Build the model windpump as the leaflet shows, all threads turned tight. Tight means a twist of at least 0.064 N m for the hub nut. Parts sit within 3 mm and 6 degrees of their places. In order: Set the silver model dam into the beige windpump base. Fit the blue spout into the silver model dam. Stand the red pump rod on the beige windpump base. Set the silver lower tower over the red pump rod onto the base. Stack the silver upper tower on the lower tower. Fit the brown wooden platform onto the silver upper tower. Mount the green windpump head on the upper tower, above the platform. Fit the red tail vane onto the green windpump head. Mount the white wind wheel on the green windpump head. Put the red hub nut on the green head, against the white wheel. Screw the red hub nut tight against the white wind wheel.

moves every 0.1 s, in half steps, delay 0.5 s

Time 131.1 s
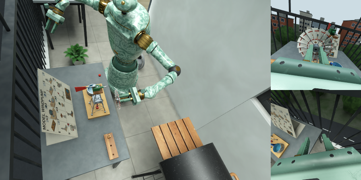C556 R389709484463570439415500552044e400691587 L518723370405501468468501595020e620718440

hold
hold
hold
hold
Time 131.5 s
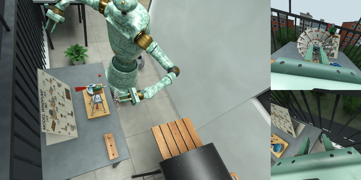C556 R389709485463570439415500552044e400691587 L517723370405500468468500595020e620720440

L498498500
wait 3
L497488515
L491476528
L485466541
L481458550500502500500
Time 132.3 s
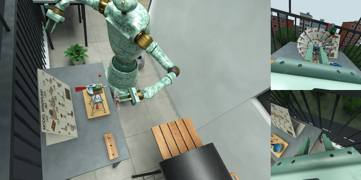C556 R389709485463570439415500552044e400691587 L517723370405500468468500595020e620720440

L481454552
L481456550
L485466541
L489476530
L495486517
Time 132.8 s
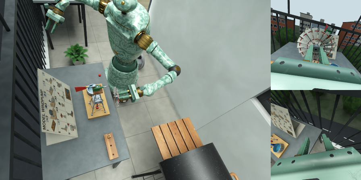C556 R389709485463570439415500552044e400691587 L515719375405500468468500595020e622717441

hold
hold
hold
L500498500
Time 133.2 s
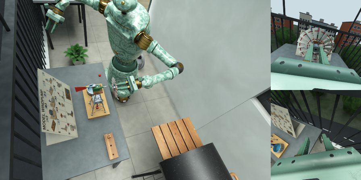C556 R389709485463570439415500552044e400691587 L511711386405500469469500595020e624711442

hold
hold
hold
L489496496
L478496492
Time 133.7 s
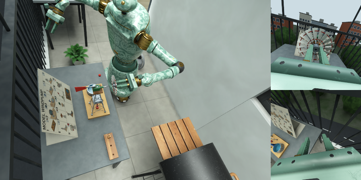C556 R389709485463570439415500552044e400691587 L510709388405500469469500595020e625709443

L474496491
L477498494
L483498497
L489500498
L491500498
L489500498
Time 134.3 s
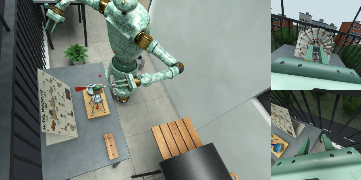C556 R389709485463570439415500552044e400691587 L508709387405500469469500595020e623709440

L487500496
L485502497
L483500495
L480500493
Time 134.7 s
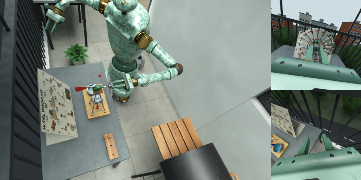C556 R389709485463570439415500552044e400691587 L504708386405500469469500595020e621708436

L480500493
L481500495
L489500498
hold
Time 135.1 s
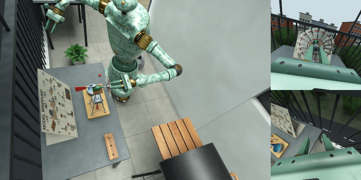C556 R389709485463570439415500552044e400691587 L501709385405500469469500595020e618708434

hold
hold
hold
L500500500500502500515
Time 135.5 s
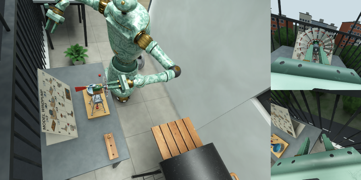C556 R389709485463570439415500552044e400691587 L497709383405500469469500595020e615708430

hold
L500498500
hold
L511498506
L532498510
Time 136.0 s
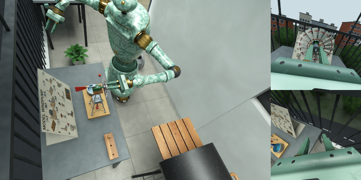C556 R389709485463570439415500552044e400691587 L496709383405500469469500595024e615708430

L547498514
L553498513500500498500
L560502503501502494500
L569506487504506489500
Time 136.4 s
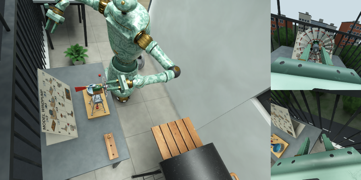C556 R389709485463570439415500552044e400691587 L496709383405500470470500595035e615708430

L574514480507510480516
L572524485507516470500
L561534501507520462500
L542544519508524456500
